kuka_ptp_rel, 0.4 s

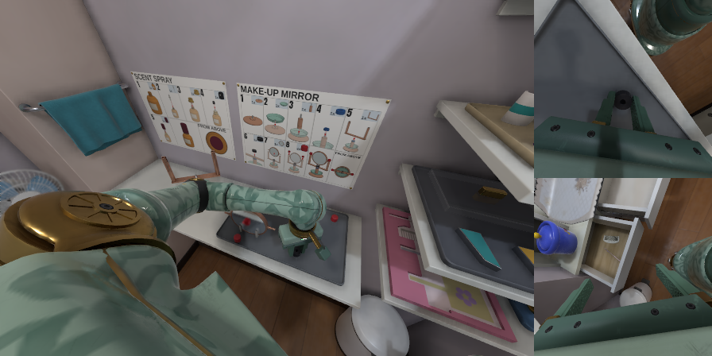R joints 109 22 -147 134 103 -88 86, 262 -271 953, -4 -54 -84, -75 57 -33, 110. L joints 45 40 -63 117 97 -122 -17, 368 170 925, 0 -1 -100, -83 56 0, 28. Torso joints 410. Base. Head 42 41. Camera 106 57 1455, 56 51 -65, 67 -74 0

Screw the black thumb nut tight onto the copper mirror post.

R: PTP_REL {A1 -0.24, A2 -0.04, A3 -0.04, A4 -0.18, A5 -0.14, A6 0.04, A7 -0.01}
L: PTP_REL {A1 11.32, A2 2.19, A3 -1.27, A4 5.72, A5 16.15, A6 -7.32, A7 10.75}
L: GRIP(18.2)
SET_torso({t1 1.2})
